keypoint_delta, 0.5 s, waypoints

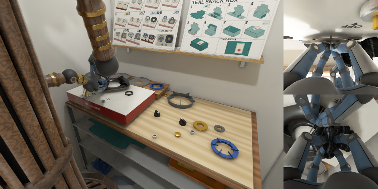R -320 382 1007, -4 100 -7, -77 2 63, 18, tips 0 -21 176, 19 0 176, -4 17 175, -21 -4 176. L -276 418 939, 42 52 74, -79 61 3, 1, tips 0 12 174, 9 -1 179, -1 -9 178, -9 2 179. Base. Camera 1362, -1 47 88, 100 1 0

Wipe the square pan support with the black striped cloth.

R541488481496502521516501499t500532476i456500462m504456460r547504461 L499503499502499500495505500t500473478i449500448m501549449r551499448 B500500500
